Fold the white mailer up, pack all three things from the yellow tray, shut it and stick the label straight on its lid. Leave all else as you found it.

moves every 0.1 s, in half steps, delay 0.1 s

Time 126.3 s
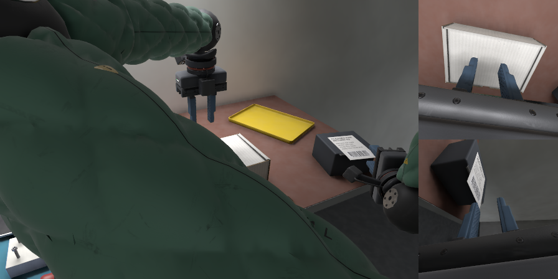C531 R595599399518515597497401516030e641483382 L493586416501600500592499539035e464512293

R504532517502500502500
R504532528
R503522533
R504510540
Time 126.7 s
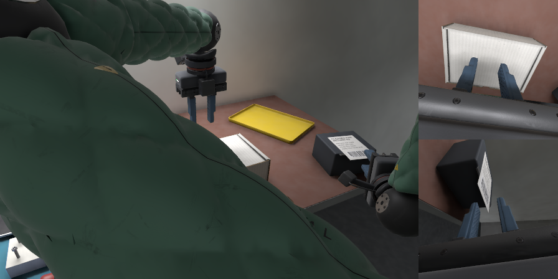C531 R595605403518514597497401515030e638488386 L493586416501600500592499539035e464513293

R504502540
R503500523e505506507
Re496504501
hold
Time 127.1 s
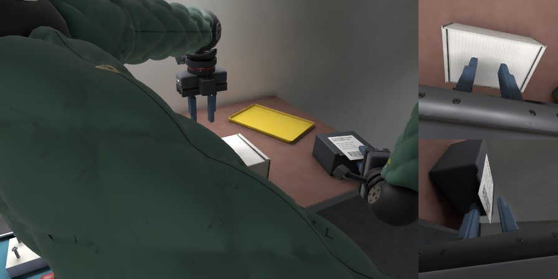C531 R595606410518514597497401515030e641489388 L493586416501600500592499539035e464512293

hold
R502496500500500500470
hold
hold
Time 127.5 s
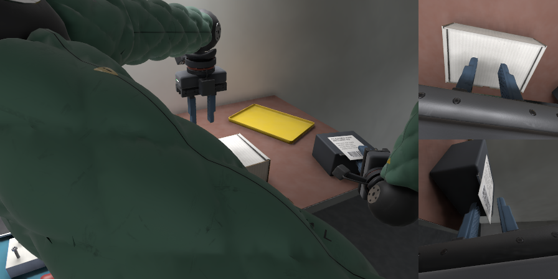C531 R595606410518514597497401515030e641489387 L493586416501600500592499539035e464513293

R502498498
hold
hold
R503496497
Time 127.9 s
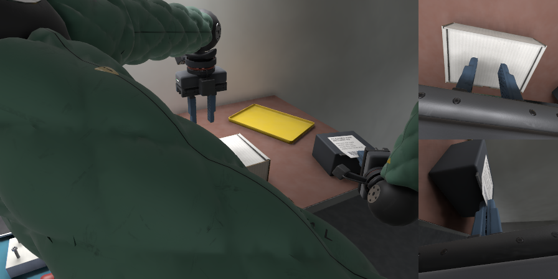C531 R595606410518514597497401515000e641489387 L493586416501600501592499539035e464513293

R502482490
R503466484
R504456482
R503458484
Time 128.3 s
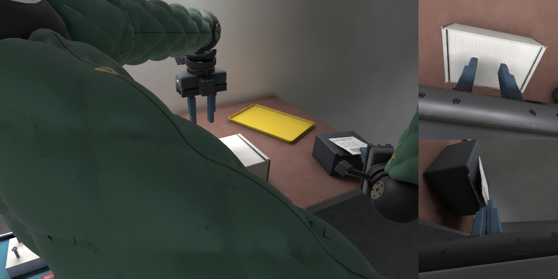C531 R595601408518514597497401515000e643486385 L493586416501600500592499539035e464513293

R501458484e516476483
R501460486e514478485
R502474492e508490493
hold
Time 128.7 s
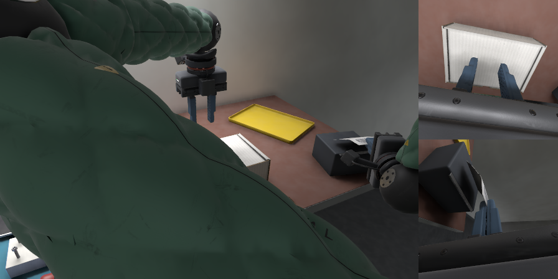C531 R595593405518514597497401515000e648479381 L493586416501600500592499539035e464513293

R502498498
hold
hold
hold
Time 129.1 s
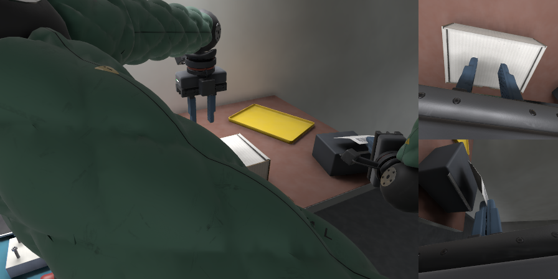C531 R595592405518514597497401515000e648479380 L493586416501600500592499539035e464513293

R504498499
hold
R504496501
hold
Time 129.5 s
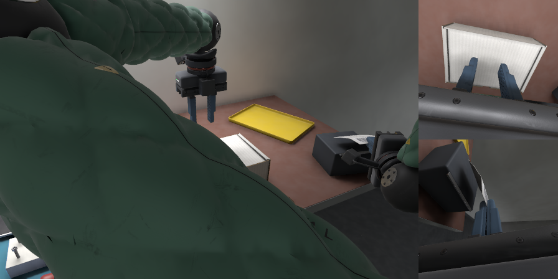C531 R595592405518514597497401515000e648479380 L493586416501600501592499539035e464513293

hold
hold
R462496506500496502500
R419496513500492502500
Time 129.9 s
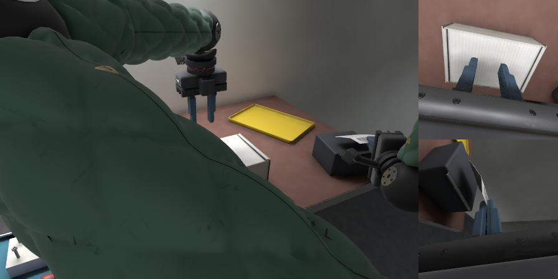C531 R594592406517514597497401515000e649479380 L493586416501600500592499539035e464513293

R404496516500490500500e446518496
R405494514500490500500e446516494
R405492514500488500500e451520498
R407494515500488500500e453524500
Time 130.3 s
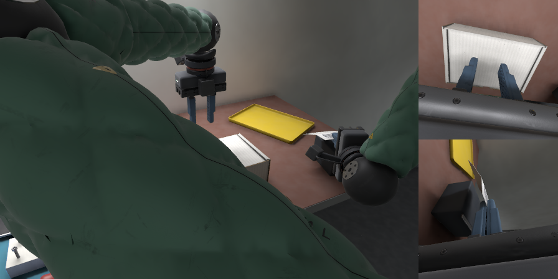C531 R573591409511515598497401515000e639481379 L493586416501600500592499539035e464513293

R406494516500490500500e453526502 L504496499
R404494516500488500500e451526500
R405494514500488500500e451526500
R406492510500488500500e449530499
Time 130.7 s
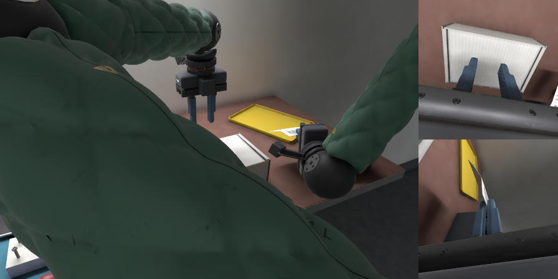C531 R551591413503515599495401515000e630484377 L493586416501600500592499539035e464512293

R408494498500488502500e448530495
R408496482500488502500e443530490
R409496466500488500500e442534494
R415496457502490500500e453554518
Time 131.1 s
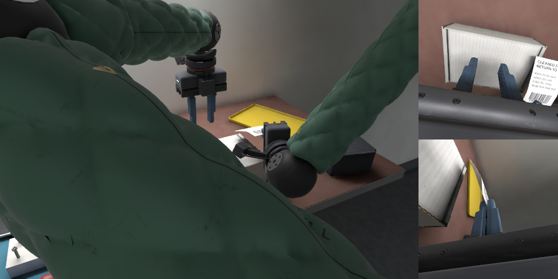C531 R530590411495515599494401515000e619488375 L493586416501600500592499539035e464512293

R416498455e449558518
R419502460500496500500e440548495 L504500501
R428518464e434548486 L508506500
R447536470e443566508 L510516500
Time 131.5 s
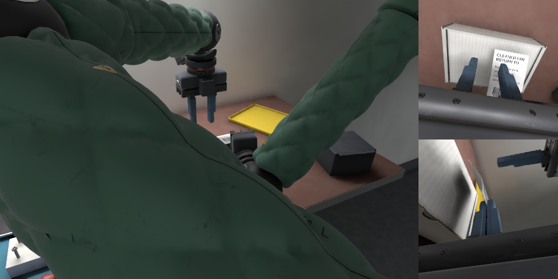C531 R511591402491515599493401514000e608497375 L493587416501600500592499539035e464512293

R474536480e468572534 L514522503
R498530491e483554531 L515522505
R508524493 L516520503
R506520491 L513518499
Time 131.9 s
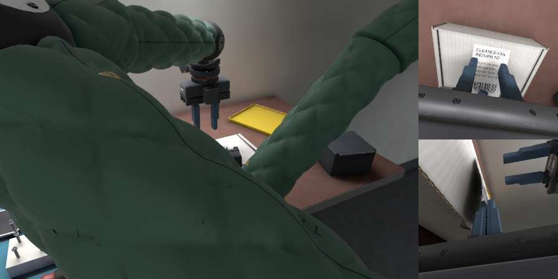C531 R506599399491515599493401514000e602508378 L496592417501600500592499539035e464514295

R504512493 L507510497
hold
L504498501
hold
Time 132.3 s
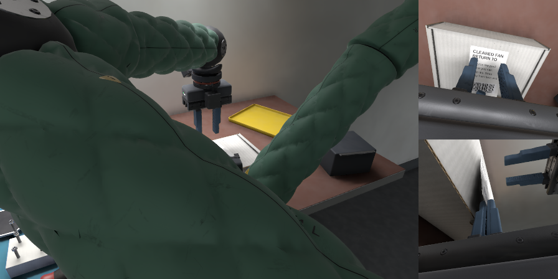C531 R506602398490514599493401514000e600510378 L497595417501600501592499540035e464515296

hold
hold
L502530498e482548517
L502560498e475568521
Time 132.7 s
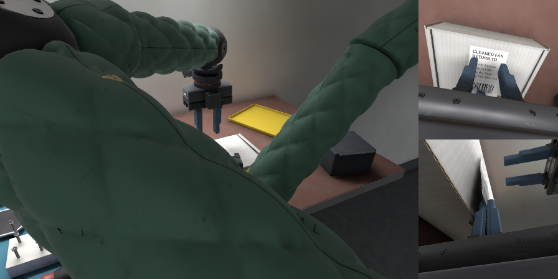C531 R506602398490514599493401514000e600510378 L497595417500600501592499539035e464515296

L498554498
L502524500
L504512499
R505496497500500502510 L505508497
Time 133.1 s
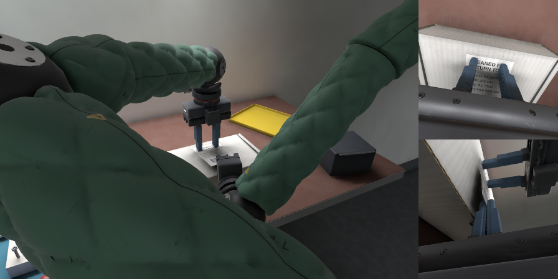C531 R506602398490514598493401514000e600510378 L497605417501600500592499539035e460523298

R505498497500500500509 L502510498
R502498498500500500500 L502510498
hold
R503498497
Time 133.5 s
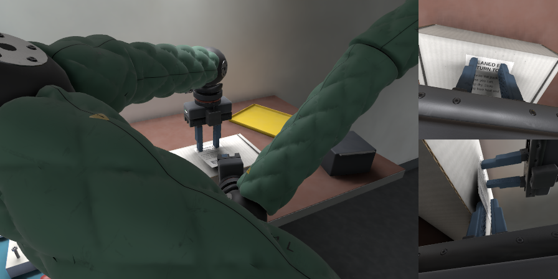C531 R506602398490514598494401514010e600510378 L497606417500600501592500540035e460524298

R510496484
R517494469
R520494463e492500492
R524494466e493498492 L502506498
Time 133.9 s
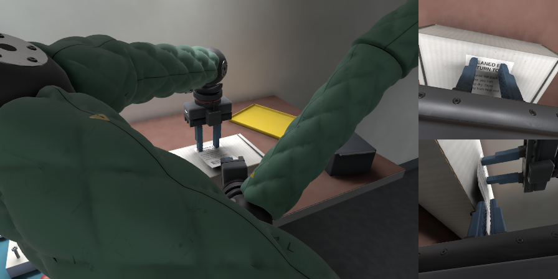C531 R508601394490514598494401514008e600509378 L497606417500600501592500540035e460524298

R539492480e509494504 L503492495
R558492498e525492516 L509478486
R567490504e532488521 L523478458
R567488502e534488522 L538488430
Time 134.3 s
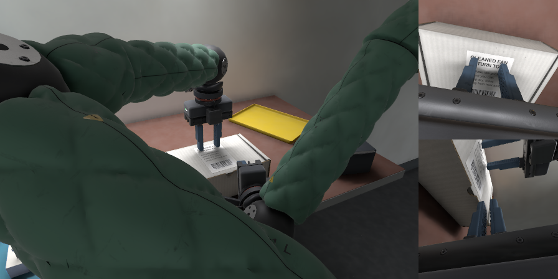C531 R518601391490515598494401514008e604506378 L498604415500600501592499539035e460523297

R567490502494500501500e543490528 L541498417
R564490506488502499500 L537502422
R563484514480502500500 L525508452
R562480518475502501500 L511514486
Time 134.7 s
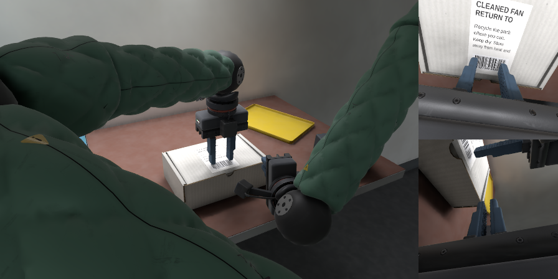C531 R532599392490521597493402520008e615501383 L506604398500600501592499539035e456521286

R559474521473502500500e591486542 L504516501e502508517
R555468522473502500540 L502514502
R551464521473502500540 L496508509
R550466523473500500540 L489506520
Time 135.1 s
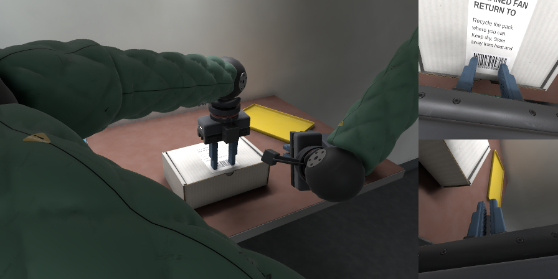C531 R544593396491540591494408540016e636496392 L506606398500600501592500539035e456521285

R550466525473500500533 L488506526
R546470522475502501500e589502523 L488506526
R530478513 L486506528
R510492502496500499500 L488504526
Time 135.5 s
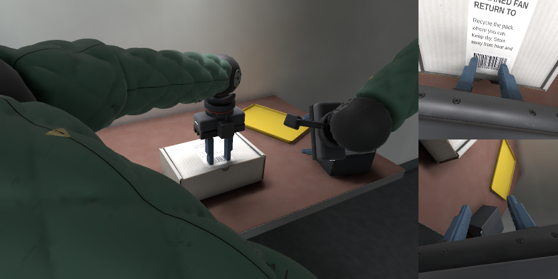C531 R554586401491557582495418556060e660495399 L503606404500600500592500540035e457522289

L486504526
R502498500 L486504526e510508531
L488504526500500500500
L490502527
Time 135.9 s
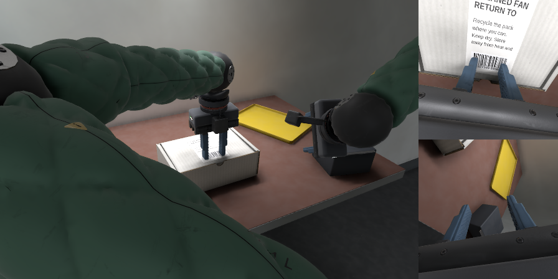C531 R554586402492557582495418557060e662495399 L500606409500600500592500539035e458523293

L490502528
L490502527
L495502515
hold
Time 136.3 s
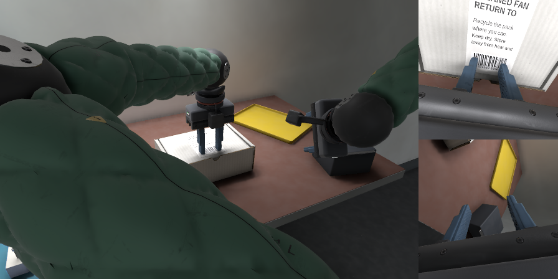C531 R555586402492557582495418557060e662495399 L498606415500600500592500539035e460524297

L500502500
hold
L500498500
L500486502
L496474507
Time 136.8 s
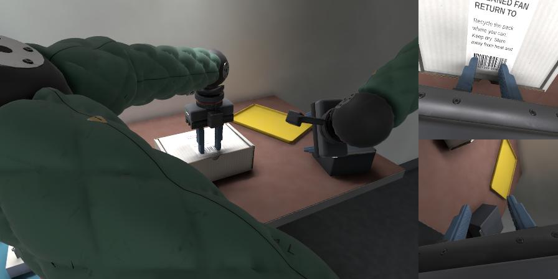C531 R554586402492557582495418557060e662495399 L498606415500600500592500540035e460524297

L491478523e512502527
L488494536e517508543
L492508527
L498514510
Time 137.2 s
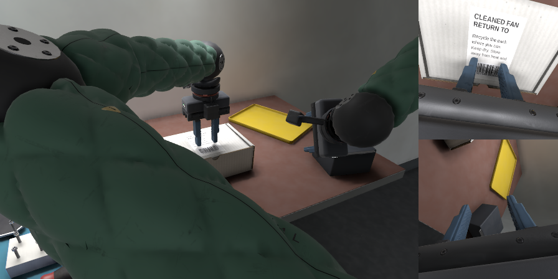C531 R555586402492557582495418557060e662495399 L495604421501600500592499540035e461523300

L500514498
L503512497
L502508498
L502506498
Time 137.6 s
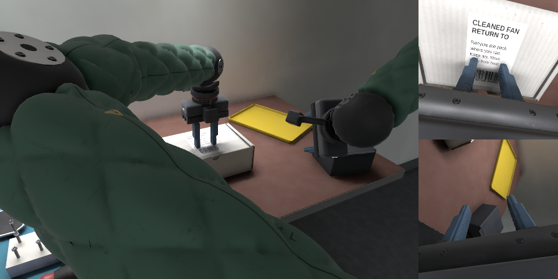C531 R555586401492557582495418557060e662494399 L495606421500600501592500539035e461525301

L502492500
L499480506
L491480523
L486488534e518510541
